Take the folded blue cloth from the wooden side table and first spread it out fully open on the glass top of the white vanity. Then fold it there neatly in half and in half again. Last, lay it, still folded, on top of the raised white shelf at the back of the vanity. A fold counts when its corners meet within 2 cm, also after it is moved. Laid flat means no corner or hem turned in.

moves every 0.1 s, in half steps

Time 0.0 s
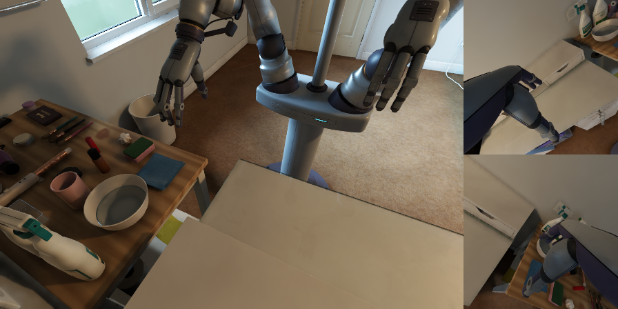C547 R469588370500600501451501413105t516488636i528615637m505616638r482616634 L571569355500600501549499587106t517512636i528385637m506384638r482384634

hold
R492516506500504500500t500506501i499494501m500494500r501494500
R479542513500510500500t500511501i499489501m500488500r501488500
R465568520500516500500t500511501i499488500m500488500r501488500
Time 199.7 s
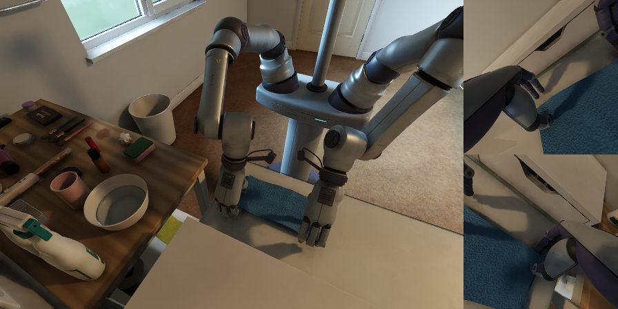C547 R498653342516594530456534417037t517524637i525578638m505578638r486578635 L544654320496600492542509590050t518483636i526414637m505419638r485418634

Rt500493500r499505498 Lt498496501
Li500503501
Lt500498500
Lt500499500
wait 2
R500498500
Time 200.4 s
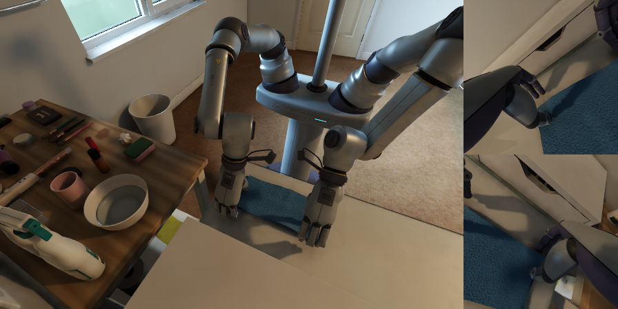C547 R498653342516594530456534417044t517521637i525582638m506581638r485582633 L544654320496600492542509590044t517479637i525418638m505418638r485418634

R500496500
R500492500 L500498500
R500472500 L500484500504500500500
R498450504 L500466500506500498500
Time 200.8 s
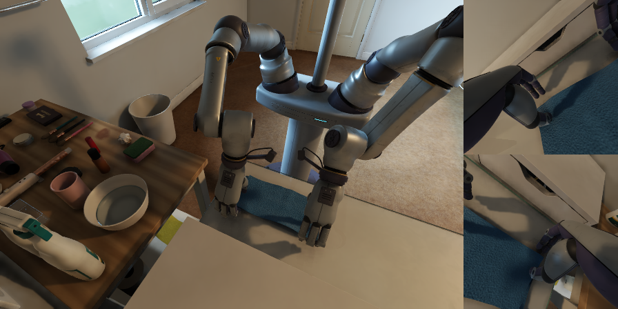C547 R498651342516594530456534417044t517521637i525582638m506581638r485582633 L544653320496600493542508591044t517479637i525418638m505418638r485418634

R487438525496502502500 L498454500508498496500
R473438551494504504500 L496454506508494494500
R460444572492504506500 L495462512506478496500
R456458584490504507500 L493476516504462500500
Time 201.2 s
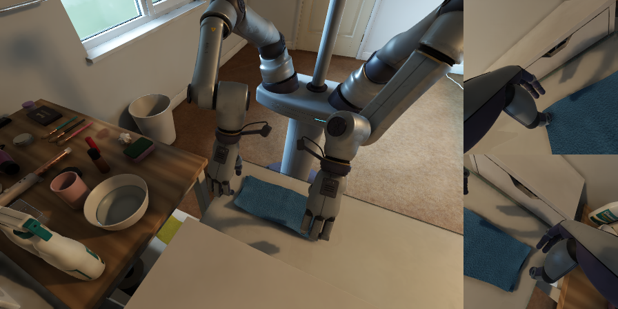C547 R493638352514596526454529416044t517521637i525582638m505581638r485582633 L543644321499600499535501594044t517479637i525418638m505418638r485418634

R453464592488504507500 L491484520502456500500
R451464594488506507500 L493486522500454498500
R451462594490506507500 L491486524500452498500
R453464590490504507500 L489488523500452500500
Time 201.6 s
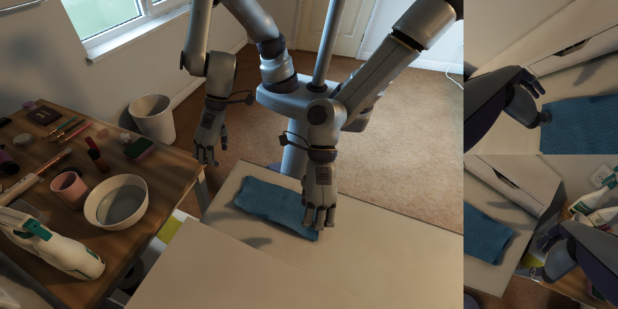C547 R482630371509598516449518416044t517521637i525582638m505581638r485582633 L541640325499600500501500600044t517479637i525418638m505418638r485418634

R451464592490504507500 L485492525500452500500
R451464594490506507500 L483494525500452498500
R453466592490506507500 L479498525500454498500
R453464592490504507500 L477500527500452498500
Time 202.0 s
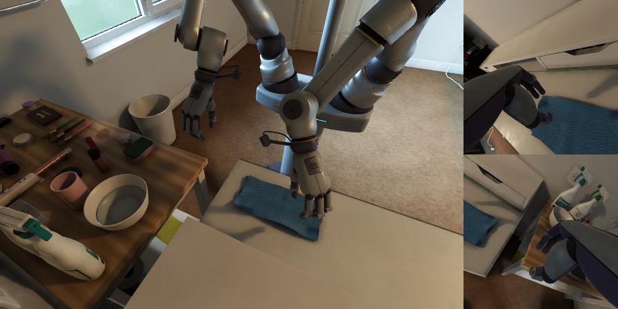C547 R471622391504600506445507417044t517521637i525582638m506581638r485582633 L538639331500600500466500594044t517479637i525418638m505418638r485418634

R458470580492504506500 L475504527500452500500
R465474566492504506500 L473508529500454500500
R480486537 L473508527500454498500
R493496512 L473506527498454498500
